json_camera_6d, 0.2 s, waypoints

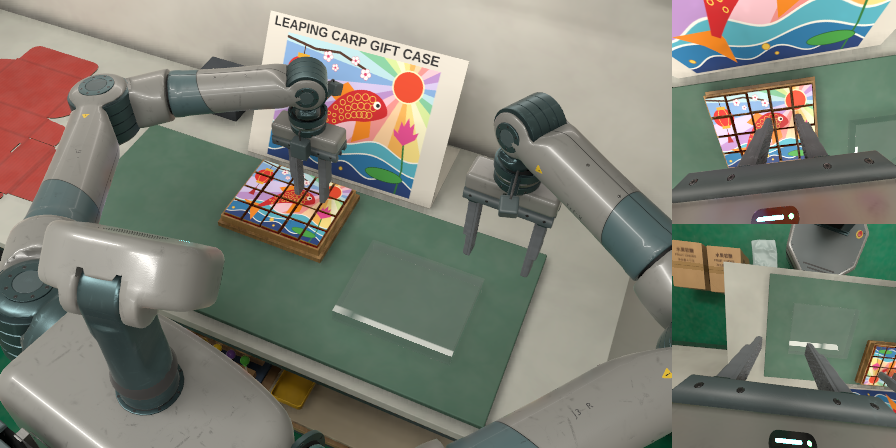R 247 48 1137, 1 66 75, -88 -35 32, 80. L -47 -65 1449, 1 66 75, 91 31 -29, 42. Base. Camera 1921, -1 -66 -75
{"right": {"position": [0.247, 0.048, 1.137], "rotation": [-0.470, 0.663, -0.583, -0.883, -0.348, 0.316], "gripper": 0.080}, "left": {"position": [-0.047, -0.065, 1.449], "rotation": [0.420, -0.682, 0.599, 0.907, 0.308, -0.285], "gripper": 0.042}, "base": [0.000, 0.000, 0.000]}

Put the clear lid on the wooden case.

{"right": {"position": [0.249, 0.090, 1.190], "rotation": [-0.450, 0.670, -0.590, -0.893, -0.333, 0.304], "gripper": 0.045}, "left": {"position": [-0.041, -0.067, 1.422], "rotation": [0.424, -0.682, 0.596, 0.906, 0.314, -0.285], "gripper": 0.042}, "base": [0.000, 0.000, 0.000]}
